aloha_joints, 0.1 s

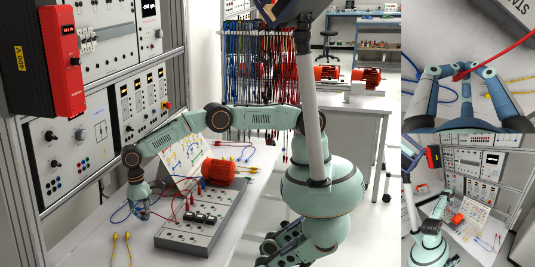R joints -36 67 39 0 72 -53, 499 419 34, -14 2 -99, 3 100 2, 2, tips 0 -15 144, 5 -3 146, -6 -2 146. Torso joints 219. Base. Camera -183 1585 881, 33 -87 -36, -94 -34 -3
[-0.628, 1.177, 0.673, -0.003, 1.249, -0.917, 0.01, 0.000, -0.015, 0.144, 0.005, -0.003, 0.146, -0.006, -0.002, 0.146, 0.219, 0.000, 0.000, 0.000]

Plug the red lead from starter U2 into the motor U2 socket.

[-0.629, 1.154, 0.676, -0.003, 1.271, -0.916, 0.00, 0.000, -0.016, 0.145, -0.002, -0.001, 0.144, 0.001, 0.000, 0.144, 0.219, 0.000, 0.000, 0.000]
